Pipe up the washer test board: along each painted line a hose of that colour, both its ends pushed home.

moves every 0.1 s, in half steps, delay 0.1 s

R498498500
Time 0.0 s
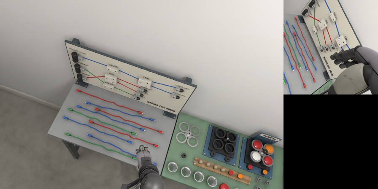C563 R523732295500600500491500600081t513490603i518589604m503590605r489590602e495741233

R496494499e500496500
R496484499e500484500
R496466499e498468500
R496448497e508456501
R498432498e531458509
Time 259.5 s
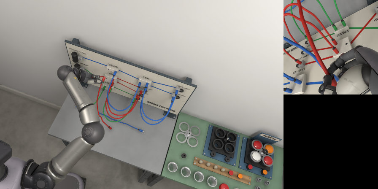C563 R476768400599515499487589545000t515531590i516546592m506538553r492537547e473740329

R334556558487482494500e390504589
R336566557486484496500e386520586
R344578554484484500500e385536580
R353592551483484504500e388550574
R374614546481484507500e404568565
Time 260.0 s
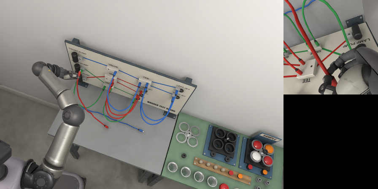C563 R446782411599513508485593534000t515531590i516546592m506538553r492537547e451743346

R399634542482484512500
R440652534481486517500
R478662525483490522500
R520664517483494522500t501509496i502491495e511586520
R547658513485496522500t501511495i502490494e529586512
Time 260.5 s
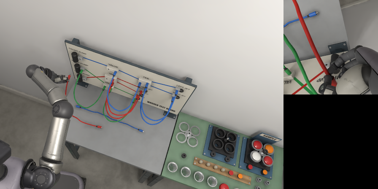C563 R434810418596525513473594521000t515531590i517546592m506538553r492537547e442758354

R562636515486498516500t501512494i501488493
R566608516488498510500t501513493i499487492
R556570518490498502500t502514491i502486490
R540540518492496497500t502511494i502489493
R522516513t501507497i501493496
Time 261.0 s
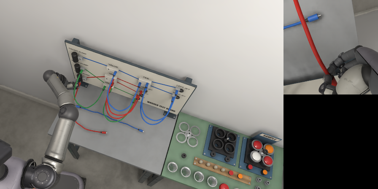C563 R445831422594532512467594512000t514531590i516546592m506538553r492537547e444771355

hold
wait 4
R498498498
hold
R501498496
hold
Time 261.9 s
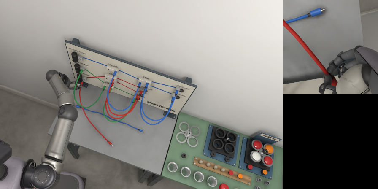C563 R447832423594531513468594511000t515531590i517546592m506538553r492537547e444772355

hold
hold
hold
R506498499506496501500
R512500502512494502500
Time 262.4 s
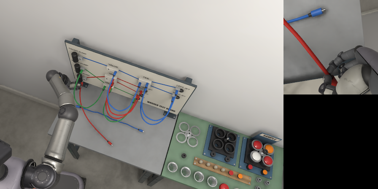C563 R447832423594531513468594511000t515531590i517546592m506538553r492537547e444771355

R515500506514494502500
R511498510
R504498511
R500496512
R496496514
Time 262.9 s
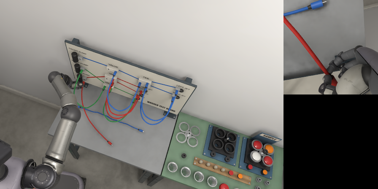C563 R449832425594531517467593516000t515531590i517546592m506538553r492537547e447770354

R492496513
R490494515
R491496517t501508496i501491495
R494498515t501510495i501490494
Rt501511494i500489493
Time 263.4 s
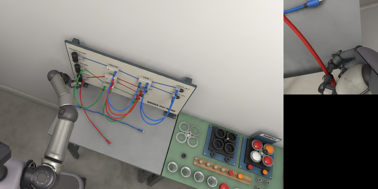C563 R447831426594531517466593516000t516531590i520546592m506538553r492537547e443772355

Rt500513493i498488493
R504498511t501514492i503486491
Rt501515492
hold
hold
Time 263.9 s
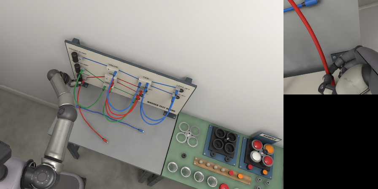C563 R447832427594531517466593516000t515531590i516546592m506538553r492537547e443772355

R503496505505486497500
R506494503511472494500e544480490
R507494509513462492500
R508496517515462492500
R508496529511472496500
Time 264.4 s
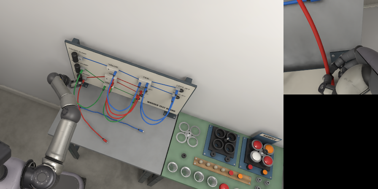C563 R448831427591527533467593516000t515531590i516546592m506538553r492537547e449769354

R509496536507482497500
R509496538
R506496531
R503496519
R501496504
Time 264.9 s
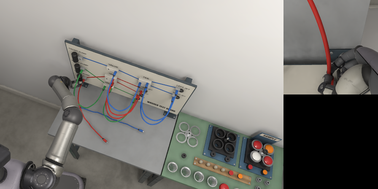C563 R448831429588525540467593515000t516531589i516546591m506538553r492537547e450769353

R499494494
R498494488e522488491
R498494488
hold
hold
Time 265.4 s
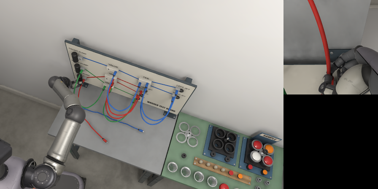C563 R448831428588525541467593516000t515532590i515547592m506538553r492537547e453767352

Rt502512493
Rt502514492i503485490
hold
hold
Rt501509494i502490493m500500502r500499502
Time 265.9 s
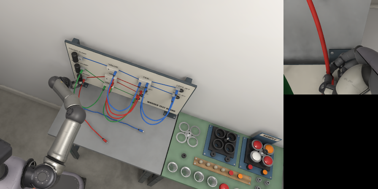C563 R449831428588524541467593516000t515532590i516547592m506538553r492537547e453767352

Rt500500498i500499497m500500505r500498505
Rt500494500i499506499m500498507
Rt500493500i499507499m500499504r500498506
Rt501493501i499507500m500500502
Rt500497500i499503500m500500502r500499503
